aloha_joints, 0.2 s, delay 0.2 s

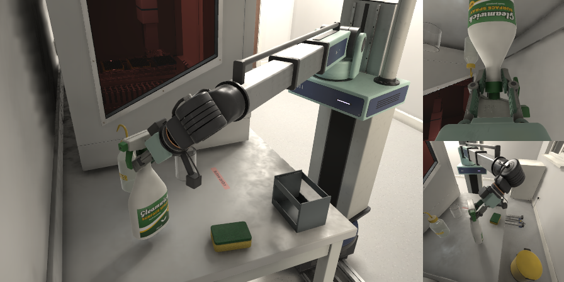R joints -21 92 202 239 -47 -95 92, 939 160 239, 20 -71 -68, 96 27 0, 31. Torso joints 630. Camera 1197 771 646, -51 -71 -48, -81 59 0
[-0.364, 1.609, 0.202, 0.239, -0.825, -1.659, 1.602, 0.33, 0.630]

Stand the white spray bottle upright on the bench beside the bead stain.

[-0.400, 1.618, 0.146, 0.182, -0.822, -1.649, 1.578, 0.01, 0.630]
